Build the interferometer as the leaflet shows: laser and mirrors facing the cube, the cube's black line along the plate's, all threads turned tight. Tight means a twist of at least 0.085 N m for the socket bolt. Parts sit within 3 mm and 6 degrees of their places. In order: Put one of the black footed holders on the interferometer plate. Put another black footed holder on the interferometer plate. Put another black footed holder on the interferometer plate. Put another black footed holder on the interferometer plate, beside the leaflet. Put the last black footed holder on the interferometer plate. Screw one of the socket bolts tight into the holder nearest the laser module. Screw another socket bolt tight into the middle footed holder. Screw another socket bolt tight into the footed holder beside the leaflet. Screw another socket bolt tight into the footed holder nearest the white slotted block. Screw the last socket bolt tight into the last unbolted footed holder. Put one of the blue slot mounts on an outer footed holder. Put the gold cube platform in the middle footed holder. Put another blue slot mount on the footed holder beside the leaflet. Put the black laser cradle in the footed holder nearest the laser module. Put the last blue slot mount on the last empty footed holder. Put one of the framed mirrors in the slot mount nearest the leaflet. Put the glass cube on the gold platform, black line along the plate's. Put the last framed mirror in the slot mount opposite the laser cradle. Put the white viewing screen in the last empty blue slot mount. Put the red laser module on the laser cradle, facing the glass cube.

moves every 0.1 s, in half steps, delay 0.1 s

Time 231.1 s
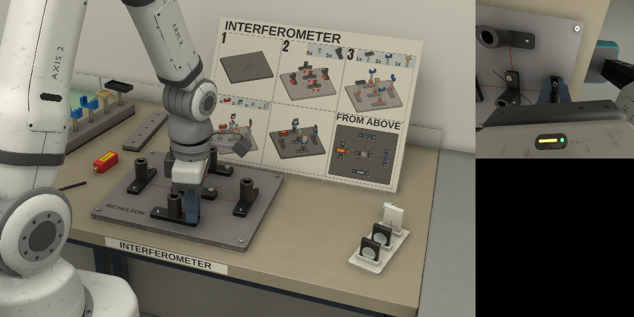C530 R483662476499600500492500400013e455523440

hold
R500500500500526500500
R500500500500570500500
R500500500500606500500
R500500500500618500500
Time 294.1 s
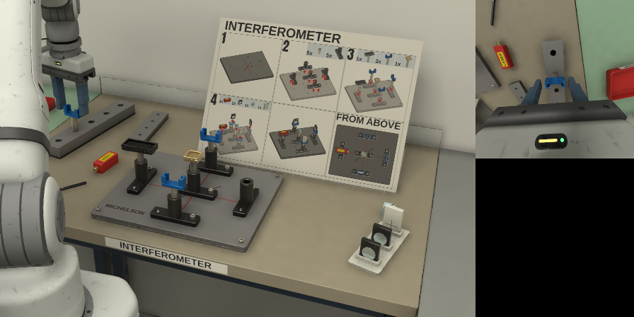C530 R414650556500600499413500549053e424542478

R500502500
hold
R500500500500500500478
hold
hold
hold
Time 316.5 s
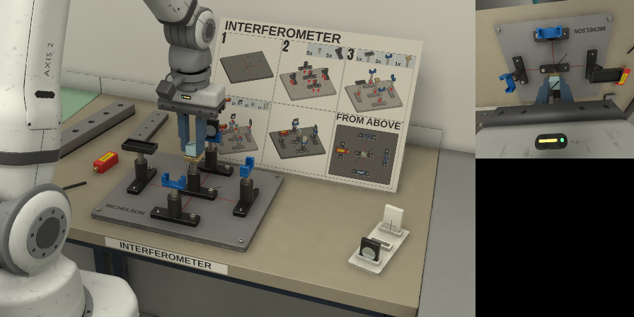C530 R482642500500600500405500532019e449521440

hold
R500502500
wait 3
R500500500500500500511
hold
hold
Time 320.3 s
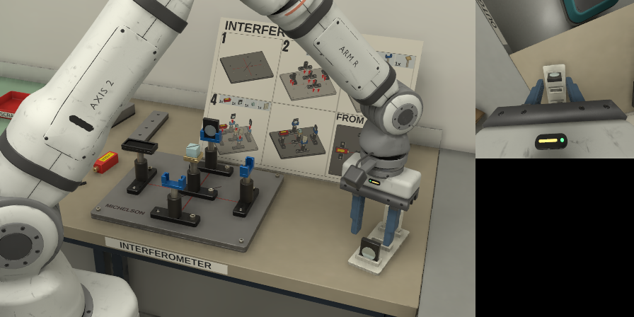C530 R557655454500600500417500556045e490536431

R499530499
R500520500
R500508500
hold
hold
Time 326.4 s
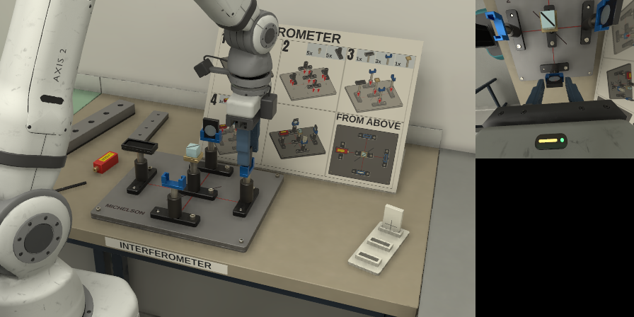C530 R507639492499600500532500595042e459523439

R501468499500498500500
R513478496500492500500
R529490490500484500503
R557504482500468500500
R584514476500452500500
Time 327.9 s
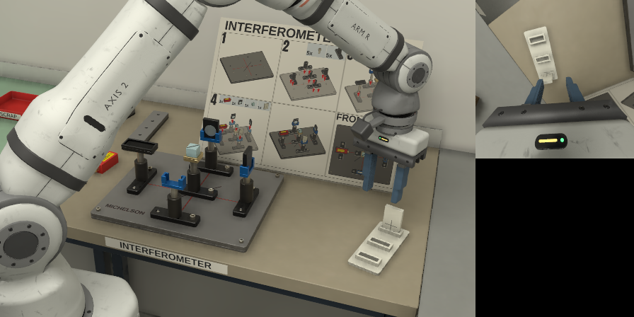C530 R566648475499600500422499563045e493542440

R520514495
R507504499
R500500500500500500500
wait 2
R500504500
R500512500
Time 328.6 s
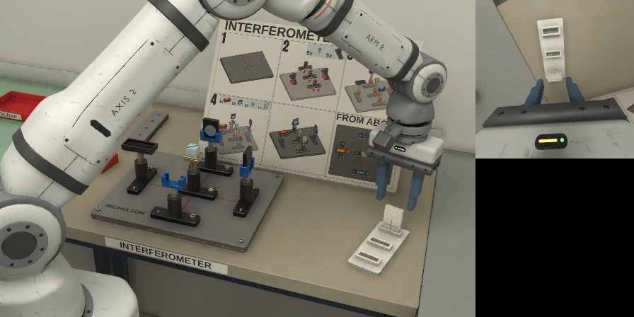C530 R571651474500600500417500556045e498546440

R500528500
R500538500
R500534500
R500522500
hold
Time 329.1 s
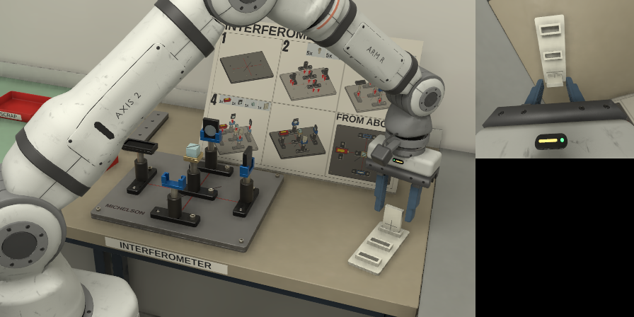C530 R571657474500600500417500556045e500549441

R500502500
hold
R500500500500500500480
hold
hold
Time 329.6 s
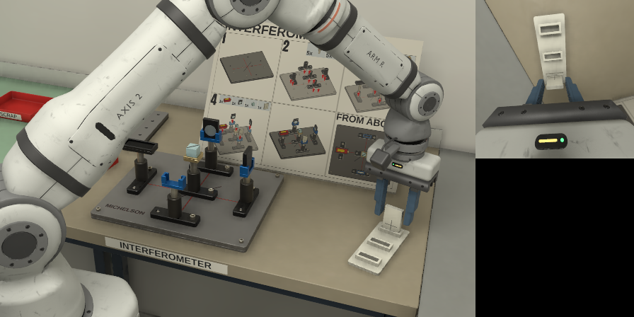C530 R571659474500600500417500556038e500549441

hold
hold
hold
R500498500500500500492
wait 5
R500484500
R497466500
R487454501500498500500
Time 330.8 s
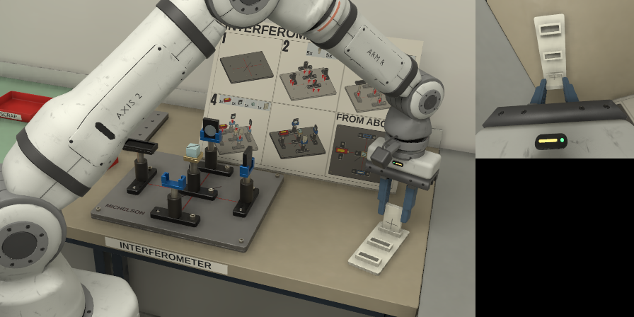C530 R571657474500600500417500556031e500549441

R472456502
R449456504500496500500
R426458506500494500500
R402460506500492500500
R388462508499490501500
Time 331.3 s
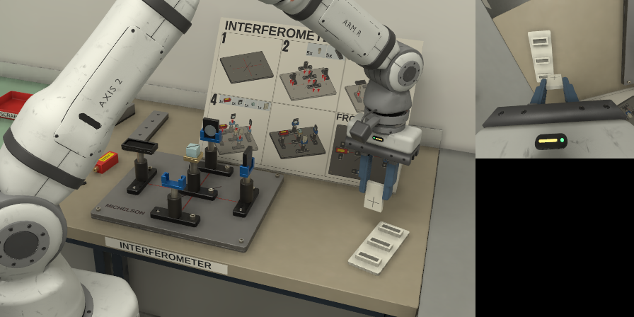C530 R559646474500600500416500554031e491539439

R382462508499490501500
R379462508500490503500
R379466508501490501500
R381468510501490501500
R381468510499490501500
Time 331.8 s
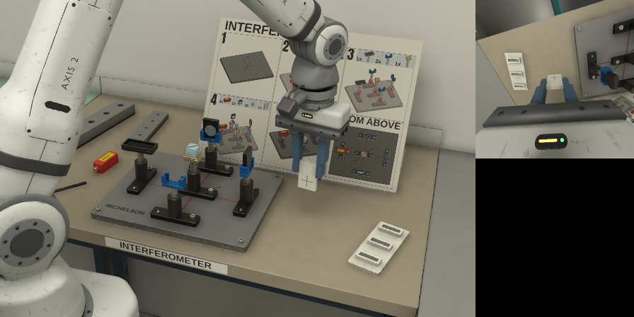C530 R529637476500600500411500546031e469525434

R382470508499490501500
R379474508500490500500
R379478508501490501500
R381484510500490503500
R384492510500490503500
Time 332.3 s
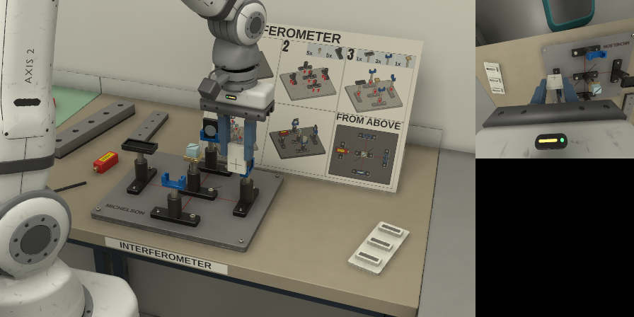C530 R499630477501600500407501538031e448518425

R394500509500490503500
R408506506501492501500
R435512506501494501500
R459516505
R481510504499498501500
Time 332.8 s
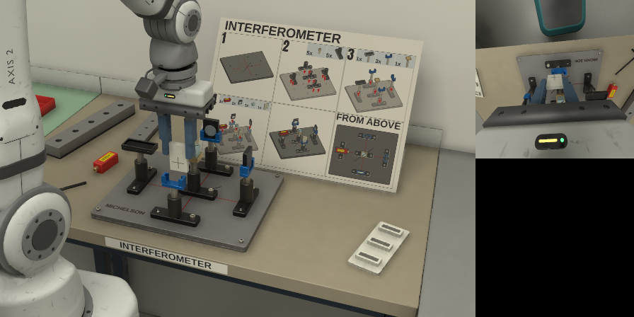C530 R477632479500600500405500531031e437516418

R493504501
hold
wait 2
R500500503
R500504503
R500506503
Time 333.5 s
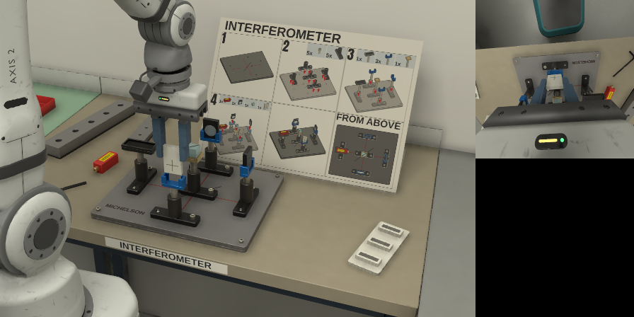C530 R475633479500600500405500531031e437516418

R500508500
R499510499
R499512499
R500516500
R500518500
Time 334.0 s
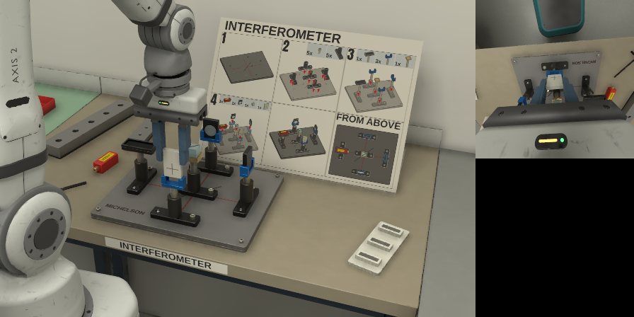C530 R475635479500600500405500531031e438516420

R500516500
R500512500
hold
R500502500
hold
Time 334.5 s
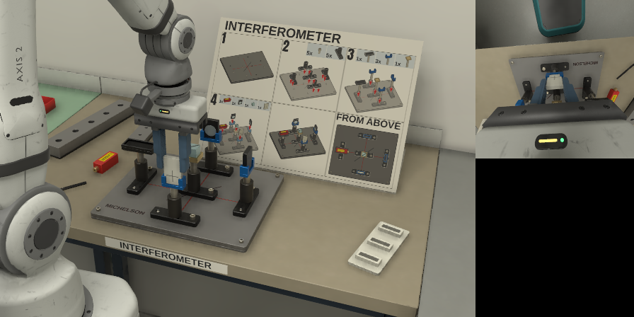C530 R475638479500600500405500531031e440516422

hold
R500500500500500500511
hold
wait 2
R500492500
R500476500
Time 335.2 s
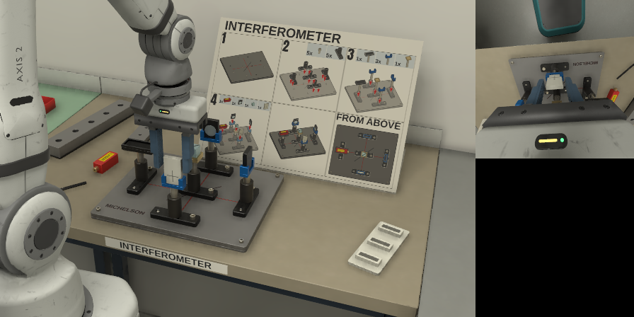C530 R475638479500600500405500531042e440516422

R500464500
R500460500
R495466507
R487476518500502500500
R470486538500504500493
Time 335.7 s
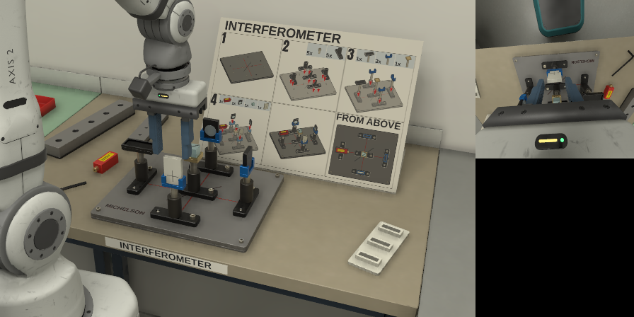C530 R475631480500600500405500531042e437516417

R451496565500506500500
R434502588500508500500
R421510600500508500500
R417516604501510501500
R417526607501510501500
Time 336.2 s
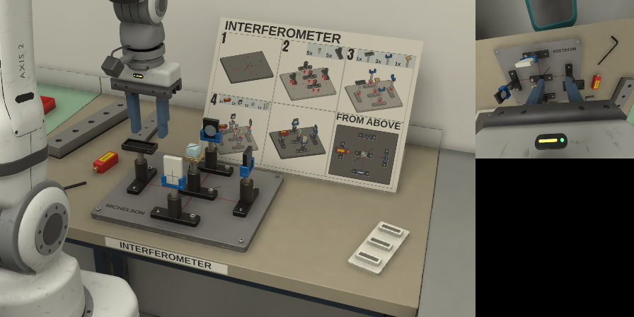C530 R462630496501600499407501536041e437517426

R418536609501510501500
R417548607501508501500
R426560596501508501500
R439572578501508501500
R458578555
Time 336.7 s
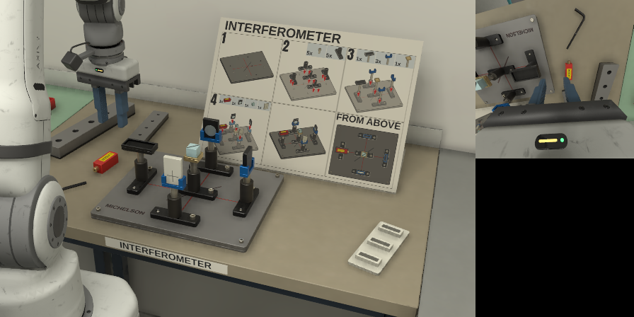C530 R441639522500600499410501543035e435523450

R476580530
R491572511
R500556503
R500536500
hold
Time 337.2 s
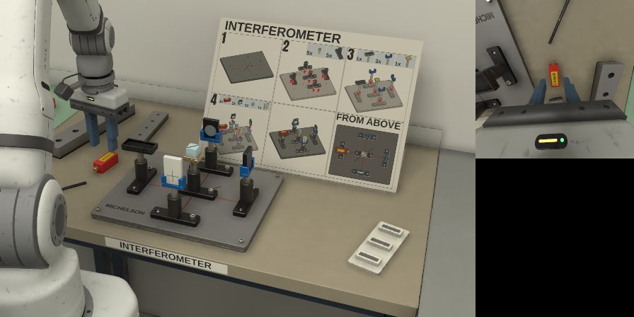C530 R435657530500600499411500545035e433532466

hold
hold
hold
R503506500500502500500
R503512500
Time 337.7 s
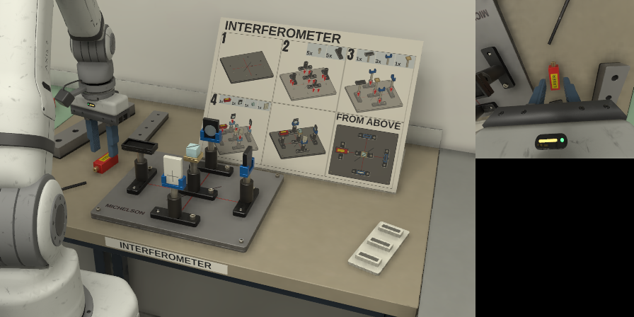C530 R435659529500600500411500545035e433533467

R501524499500502500500
R500528500
R499526499
R500518500
hold
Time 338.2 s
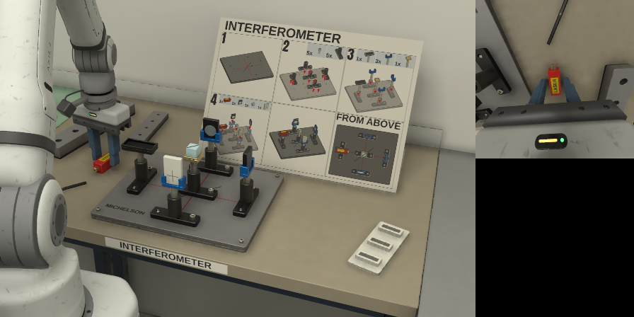C530 R435665529500600500411500547035e434535470

hold
hold
R500500500500500500480
hold
hold
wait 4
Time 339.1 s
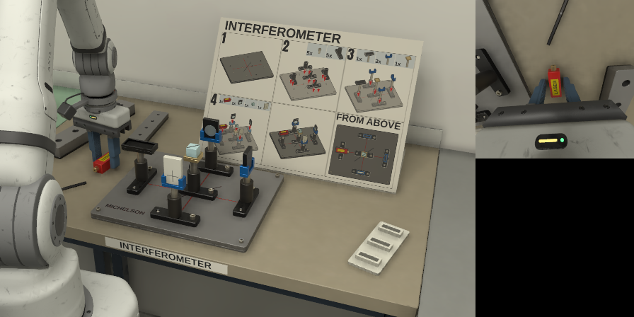C530 R435666529500600500411500547033e434536471

hold
hold
hold
R500498500500500500492
hold
hold
R500500500
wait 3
R500482500
R500462500
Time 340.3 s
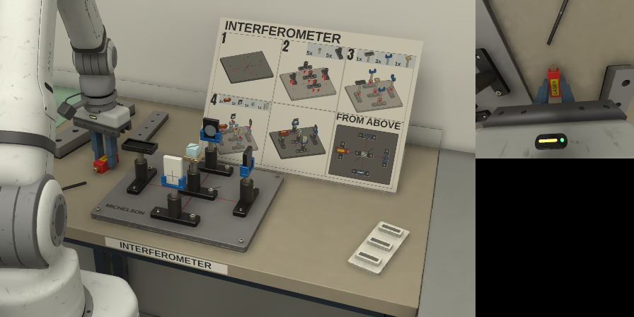C530 R435666529500600500411500547021e434536471

R501438499500498500500
R504426496500490500500
R515418486500466500500
R524416475500442500500
R534418466500422500500
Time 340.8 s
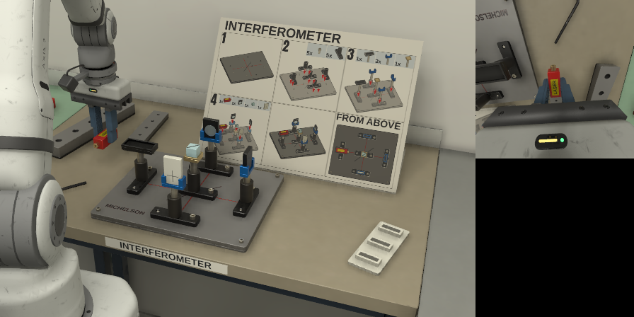C530 R437649528500600500405500532021e434529461

R537426463500412500500
R541444462499406499500
R541464462499404499500
R541484462499404499500
R541498462500404500500
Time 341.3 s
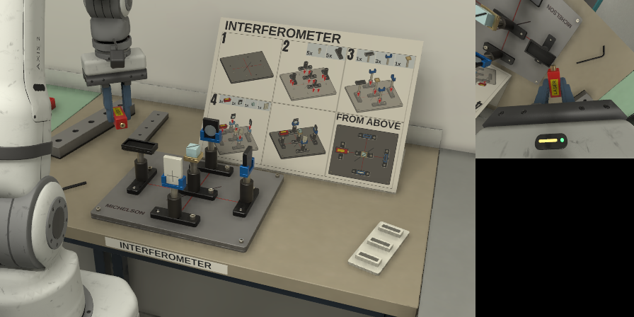C530 R447635519500600500410500457021e437522446

R540512460500404500500
R537520463500410500500
R528522471500430497500
R521520481500452497500
R510512490500474500500
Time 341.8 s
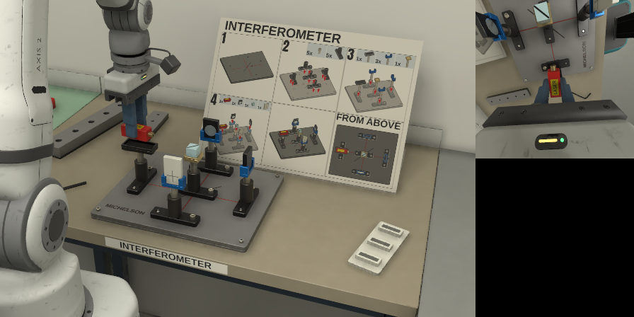C530 R456639510500600500461500408021e439520441

hold
hold
hold
R500500500
R501502499
R501506499
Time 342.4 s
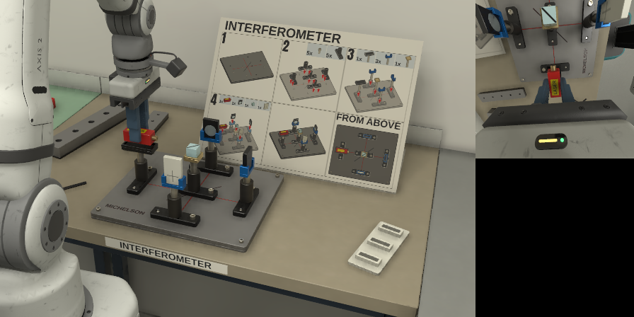C530 R457640510500600500468500405021e440521442

R501508499
R501510499
R500510500
R500510500
R499510501
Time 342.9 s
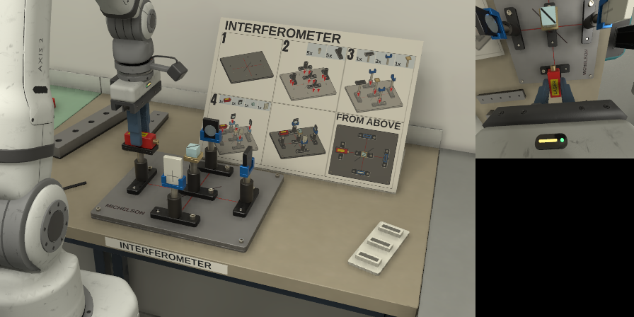C530 R457641509500600500468500405021e440521443

R499510501
R499510501
hold
hold
R499506501
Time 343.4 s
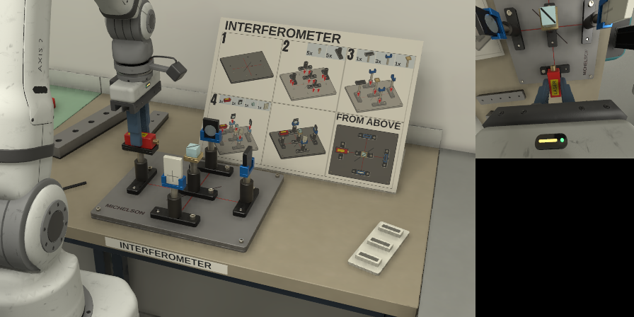C530 R457642509501600500468500405021e440521443

R499500501
R499494501
R500486500
R500482500
R500486500
R500494500
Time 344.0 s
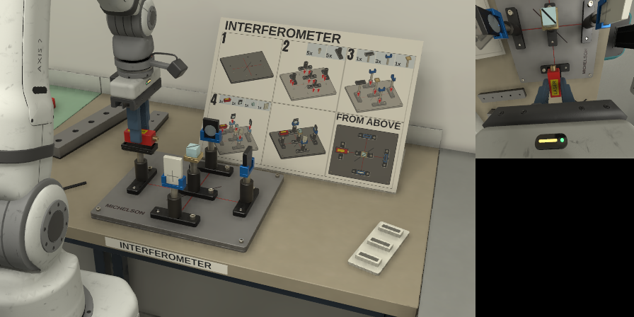C530 R457640509500600500468500405021e440521441

hold
hold
R500500500501500501500
R500504500503500503500
R500506500
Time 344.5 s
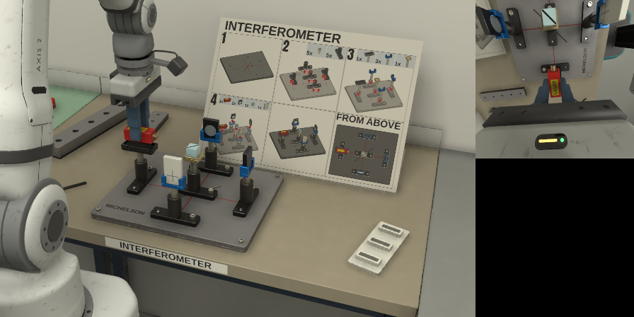C530 R457639509499600500468500405021e440520441

R499508499
R500510500
R500512500
R500512500
R500510500
